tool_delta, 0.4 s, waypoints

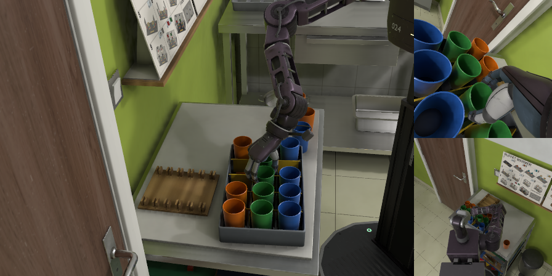R 94 839 994, 0 100 0, -87 0 -49, 47, tips 13 9 104, 20 68 105, 5 69 105, -8 34 48, -18 34 43. Base. Camera 934, -4 58 81, 100 7 0

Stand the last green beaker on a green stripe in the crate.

R500500500500499501504t500496500i500503500m500503500r500500500l501499501 B501500500
